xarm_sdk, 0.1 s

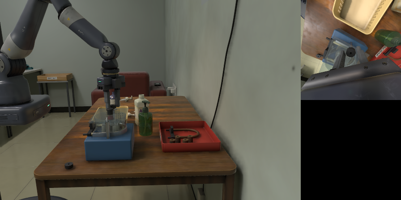R 514 -81 171, 0 0 -100, 70 71 0, 38. Base. Camera 650 -1049 414, 2 97 -23, 100 -3 -2
arm.set_servo_cartesian([514.0, -81.1, 171.4, -179.9, 0.0, 135.6])
arm.set_gripper_position(292)
base.move(0.0, 0.0, 0.0)

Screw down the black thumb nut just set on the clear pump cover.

arm.set_servo_cartesian([514.3, -81.8, 170.9, -179.9, -0.1, 135.7])
arm.set_gripper_position(0)
